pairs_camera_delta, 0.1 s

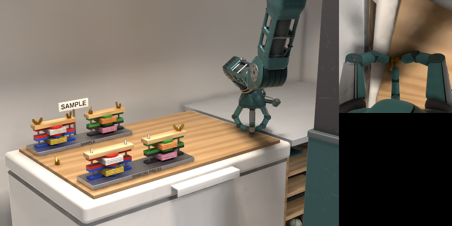R 284 67 1962, 1 96 27, -92 12 -39, 33, tips 0 -25 136, 21 12 136, -21 12 136. Base. Camera 618, -1 -96 -27

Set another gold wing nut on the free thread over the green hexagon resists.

position x=+0 y=+0 z=+0 grip=-6 thumb thumb_x=+0 thumb_y=+5 thumb_z=+0 index index_x=-4 index_y=-2 index_z=+0 middle middle_x=+4 middle_y=-2 middle_z=+0 | base forward=+0 left=+0 turn_left=+0.0
